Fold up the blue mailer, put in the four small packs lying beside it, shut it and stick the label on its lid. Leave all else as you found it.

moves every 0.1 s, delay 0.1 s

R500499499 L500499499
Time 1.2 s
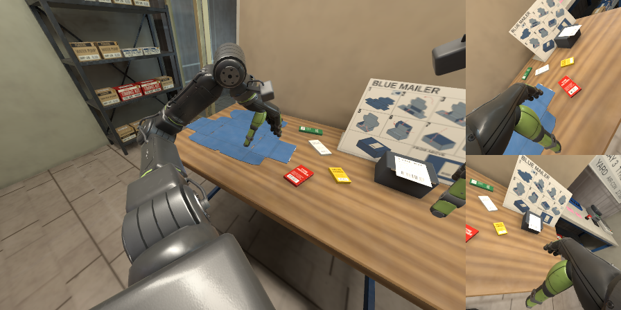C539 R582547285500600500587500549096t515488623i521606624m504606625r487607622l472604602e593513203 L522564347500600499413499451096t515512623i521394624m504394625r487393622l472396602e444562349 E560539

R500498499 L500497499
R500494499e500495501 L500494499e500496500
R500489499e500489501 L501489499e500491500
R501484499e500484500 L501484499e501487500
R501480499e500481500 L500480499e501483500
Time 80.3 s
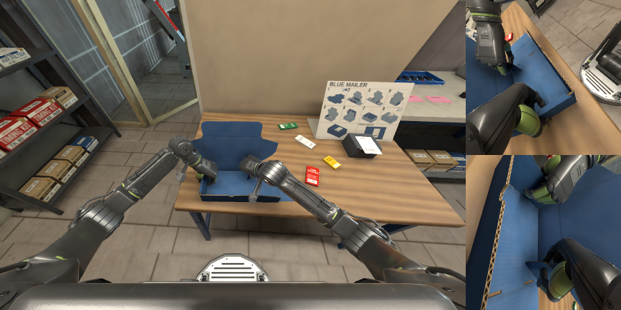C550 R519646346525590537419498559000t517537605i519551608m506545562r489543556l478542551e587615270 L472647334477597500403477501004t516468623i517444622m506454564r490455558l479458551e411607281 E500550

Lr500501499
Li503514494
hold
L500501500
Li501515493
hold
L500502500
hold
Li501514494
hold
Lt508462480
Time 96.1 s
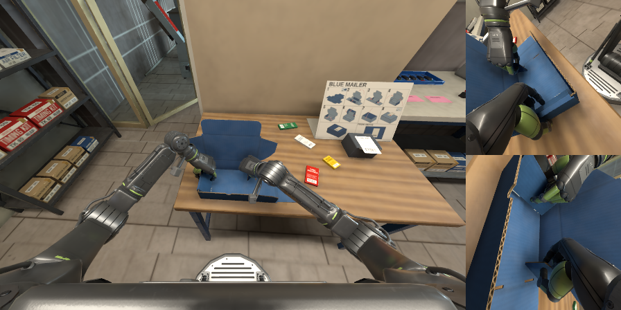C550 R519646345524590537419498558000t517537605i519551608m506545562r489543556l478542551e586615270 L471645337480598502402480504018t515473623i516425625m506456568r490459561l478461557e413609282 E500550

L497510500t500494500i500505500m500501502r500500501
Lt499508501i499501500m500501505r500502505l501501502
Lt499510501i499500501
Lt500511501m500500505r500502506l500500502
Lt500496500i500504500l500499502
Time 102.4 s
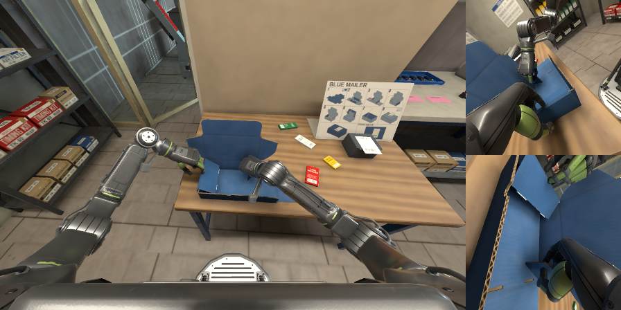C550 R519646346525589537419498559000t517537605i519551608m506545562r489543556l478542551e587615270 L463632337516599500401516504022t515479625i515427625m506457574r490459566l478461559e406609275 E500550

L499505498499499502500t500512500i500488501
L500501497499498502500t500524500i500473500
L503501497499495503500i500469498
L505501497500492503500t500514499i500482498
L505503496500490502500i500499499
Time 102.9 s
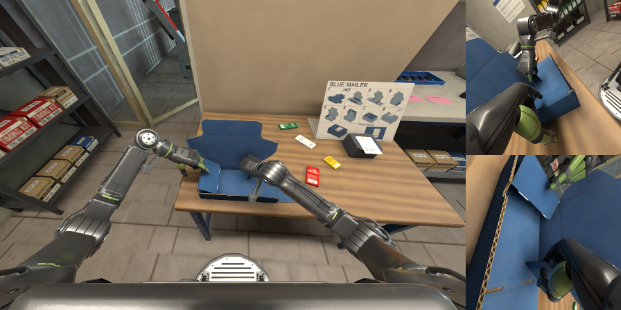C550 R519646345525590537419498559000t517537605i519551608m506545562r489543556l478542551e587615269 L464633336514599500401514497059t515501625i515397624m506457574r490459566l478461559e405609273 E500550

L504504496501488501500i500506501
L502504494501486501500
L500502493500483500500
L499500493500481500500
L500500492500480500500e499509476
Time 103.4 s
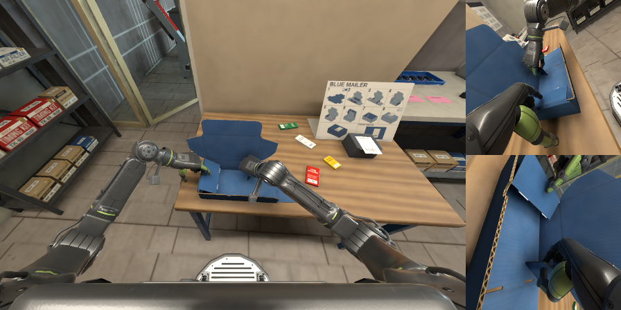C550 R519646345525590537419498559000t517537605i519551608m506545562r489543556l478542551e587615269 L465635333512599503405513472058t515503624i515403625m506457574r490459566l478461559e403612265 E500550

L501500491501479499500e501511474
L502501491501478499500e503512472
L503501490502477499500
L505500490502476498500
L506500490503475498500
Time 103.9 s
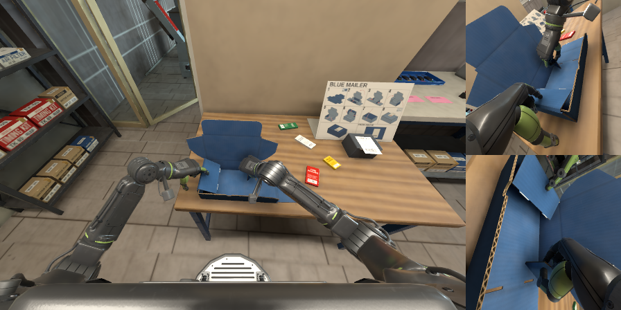C550 R519646345525589537419498559000t517537605i519551608m506545562r489543556l478542551e587615269 L466635328512599511428516432058t515503624i515403625m506457574r490459566l478461559e405620248 E500550

L507501490503475498500
L508501490503475499500
L509501491503475499500
L510500494503476500500
L511500496502479500500
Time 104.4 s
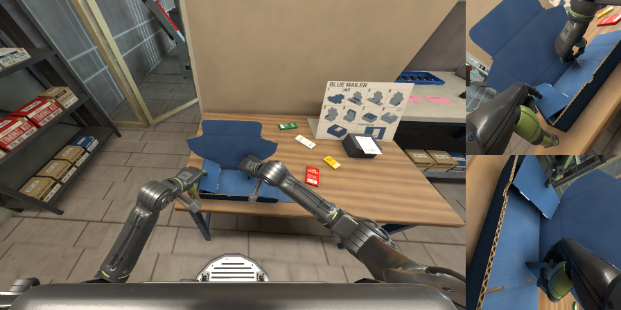C550 R519646346525589537419498559000t517537605i519551608m506545562r489543556l478542551e587615270 L469636324508597521468522408058t515503624i515403625m506457574r490459566l478461559e423629234 E500550

L507500498501487501500
Rt505520487
L500500501
hold
hold
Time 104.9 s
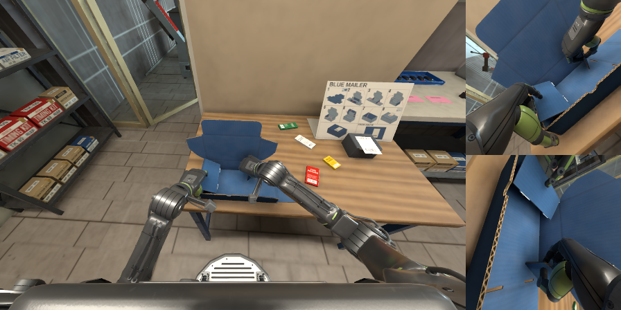C550 R519646346525589537419498559000t517537605i519551608m506545562r489543556l478542551e587615270 L471636324505597522479523405058t515503624i515403625m506457574r490459566l478461559e430630231 E500550

hold
L501499500500497500500t500488500i500513500
L502498501500495500500e504501502
L503498502501496499500t500498500i500501500e497500504
L501500503t500495500i500505500m500499499l501500499
L501499503501500500500t501490500i501509500m500500497r500500497l501500497e495499503
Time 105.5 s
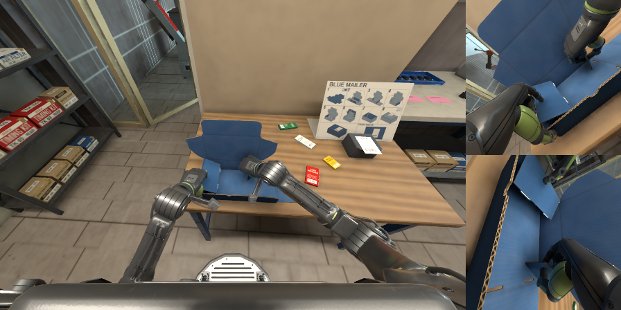C550 R519646346525589537419498559000t517537605i519551608m506545562r489543556l478542551e587615270 L471635324504597523484524404045t515494624i515413625m506457574r490459566l478461559e430630232 E500550

L501499503t501484500i501515500m500500497
L501499503m500500497r500500497
Lt501488499i501510499m500500497r500500497l501499498
L500500502t500492499i500507499m500500497l501499498
L500500503t501494499i500504499m500500497r500500497l500499498
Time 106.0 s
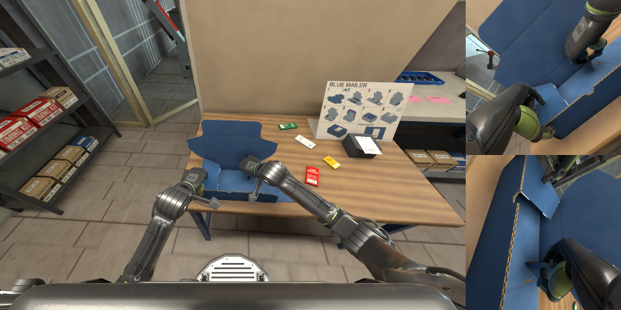C550 R519646346525589537419498559000t517537605i519551608m506545562r489543556l478542551e587615270 L472635325504597524484525404029t515484625i516425625m506457569r490459562l479460556e429630234 E500550

Lt501496500i499501500m500500497r500499497l500500498
Lm500499499r500499498l500500499
Lm500500501r500499501l500500501
Lt501497500i500499501m500500503r500500502
Lt501498500i500498501m500500503r500501503l500500502
L499501501497501500500m500500503r500501503l501501502
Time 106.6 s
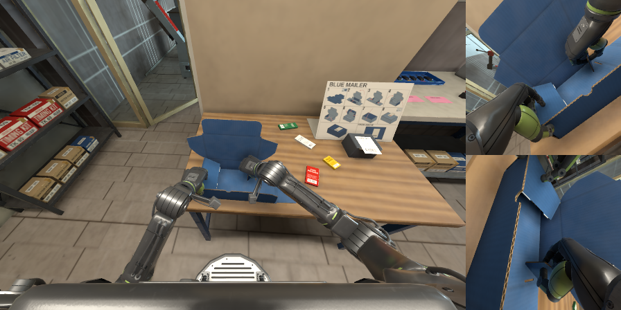C550 R519646346525589537419498559000t517537605i519551608m506545562r489543556l478542551e587615270 L472635326504597524484524404026t514483625i516427625m506456569r490459561l478460555e429630234 E500550

L498503500494501501500l501501502
L498505501491501502500t501499500m500500502r500500502
L499506502489500502500l500500501e497499523
L499507503489500502500r500500501l500500501e494497525
L499507503490500502500i499500500m500500501e495497521
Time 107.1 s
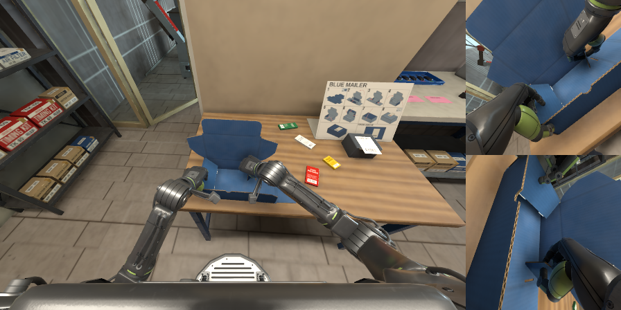C550 R519646346525589537419498558000t517537605i519551608m506545562r489543556l478542551e587615270 L472636325502599511482511402027t515483625i516425626m506456572r490459564l479461557e428629243 E500550

L498507503490499501500r500500501e499497518
L496507503491499501500e502498514
L497505502494500501500
L498502501l500500501
hold
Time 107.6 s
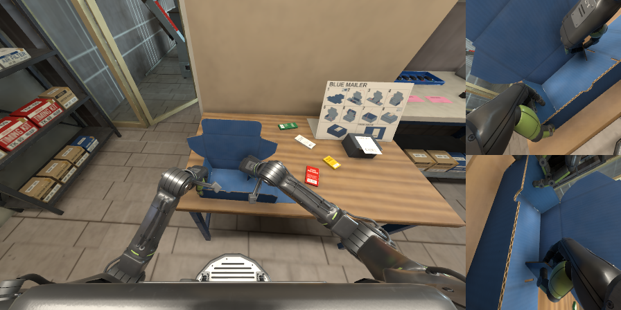C550 R519646345525589537419498558000t517537605i519551608m506545562r489543556l478542551e587615270 L471639326500600497481497402028t516483625i515425626m506456572r490460565l479461558e428629249 E500550

hold
L498502499502501500500t499500500i500499500m500500501
L497503496504502500500t500504500i500495500r500500501
L496502496503506500500t500509500i500490500m500500502l501500501
L495501497501510499500t500510500i500490500
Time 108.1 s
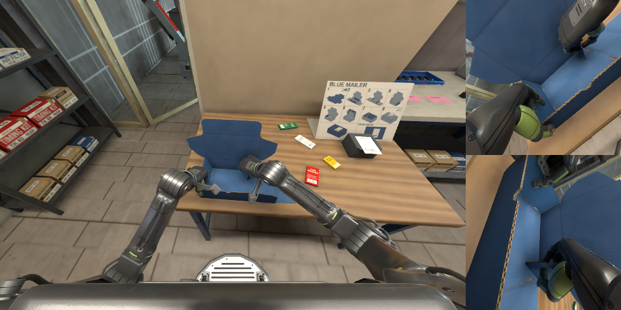C550 R519646345525589537419498559000t517537605i519551608m506545562r489543556l478542551e587615270 L471640325500600500478500402031t515485625i516421626m506456573r490460565l478461559e426628246 E500550

L492501499500517499500i499491499
L490501501500523500500i499494499
L487502504499529500500i499496499
L485502506499534500500
L485502509499536500500i499499500e469481519
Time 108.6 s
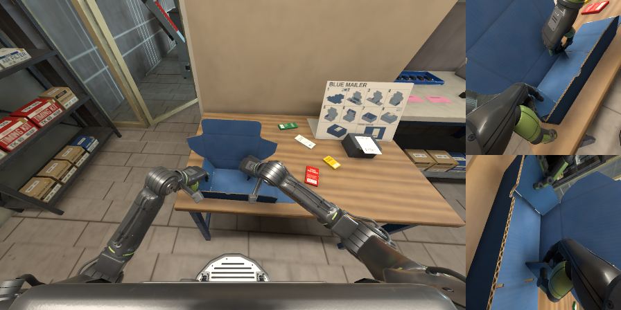C550 R519646346525589537419498558000t517537605i519551608m506545562r489543556l478542551e586615270 L468639324500600501445500416045t515494625i516411625m506457573r490459566l479461560e414624249 E500550

L486503511499538499500m499500502e478481524
L489503513499538499500i498502500e486483528
L492503513499534500500i499503500
L495503509499521500500i499505500m500500502
hold
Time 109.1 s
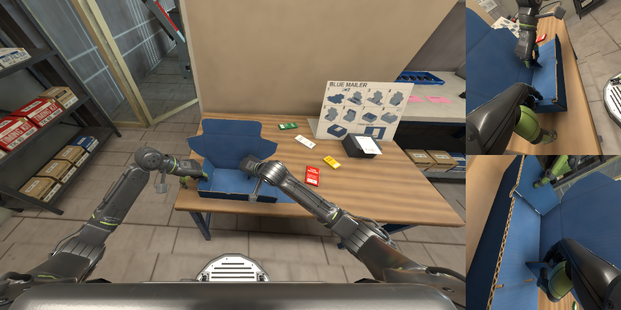C550 R519646346525589537419498559000t517537605i519551608m506545562r489543556l478542551e587615270 L463639329500600501403501475046t515494625i515408625m505457574r490459566l479461560e404613265 E500550

Li499506501
Li499507501
L499503502500500501500t500497500i500504501m501499500
L501504506499509502500t500490500i500501500
L504504510499519504500t500490500i501500500
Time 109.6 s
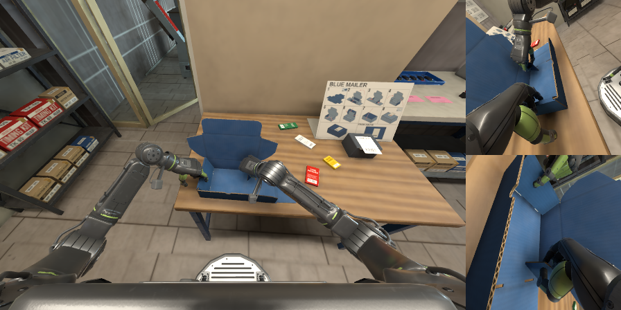C550 R519646346525589537419498559000t517537605i519551608m506545562r489543556l478542551e587615270 L463639330501600501402501480044t515492625i515410626m506457574r490459566l479461560e404613267 E500550

L506506511499520505500t500491500i500499500
L507508510499515506500t500501499i500504500m500500501
L507510508499509506500t500499499i500508500m500499500r500500499l500500499
L507512506499503506500t500498499i500510500r500500498l500500498
L507514505499500506500t500495500i500508500m500499502
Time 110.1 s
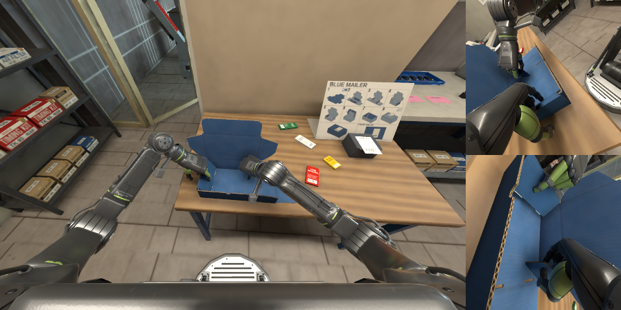C550 R520646346525589537419498559000t517537605i519551608m506545562r489543556l478542551e587615270 L466640335493600501400493507034t515484624i515414625m507457569r490459565l479461559e410609278 E500550

L506516505499500506500t500494500i500507500m500500503r500500498
R500507499 L505517505499500506500t500494500i500507500l500500499
R500506499 L505518506499500506500t500494500i500506500
R500504500 L504517505499500506500t500494499i500506499
R499503501 L502516504499499506500t500494499i500506499
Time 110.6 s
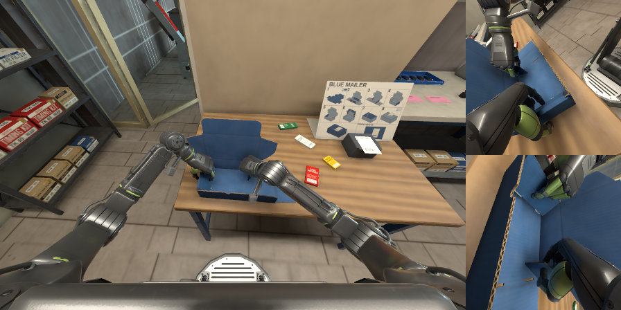C550 R519646346524590537419498558000t517537605i519551608m506545562r489543556l478542551e586615270 L470643337483599502402483507021t515476624i515424625m507457566r490459563l479461557e414609282 E500550

R500502501 L502510504t500505501i500501500m499500506r500500502l500500502
R501501501 L501507502t500506501r500501504
L501505501t500507501m500500504r500501504
R501501499 Lt500503500m500499503r500500503
Lt500501500m500499501r500500503
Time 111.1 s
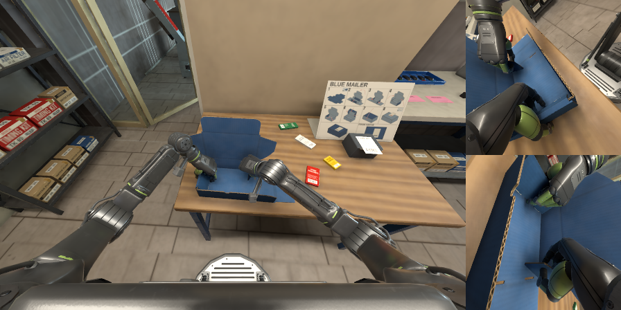C550 R519645345525590536419499558000t517537605i520550608m506545562r489543556l478542551e587615270 L471647338479598501402479507023t515480624i515426625m506457574r490460565l478461559e416609282 E500550

Lt500499500
Li500504500m500500499r500500501
Lr500500499
Li500504500
L499499499i500504500
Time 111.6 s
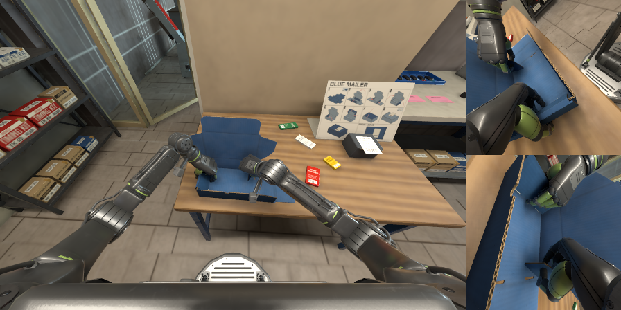C550 R519645345524590536419499558000t517537605i520550608m506545562r489543556l478542551e587615269 L471648338480598501402480507023t515481625i515429625m506456574r490459567l478461559e416609281 E500550

Li500504500
Li500505500
Lt500494499i500505499
Lt501479495i502518494m500500498r500500497l501500499
Lt501482496i502516495m500500497l501500497
